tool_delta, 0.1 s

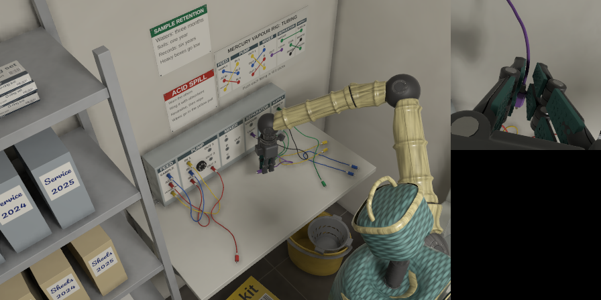R 70 1411 1296, -4 100 -2, 36 -1 -93, 13. Base. Camera 1539, -5 71 71, 100 7 0

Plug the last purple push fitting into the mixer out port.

R500486500501500520487 B500500500
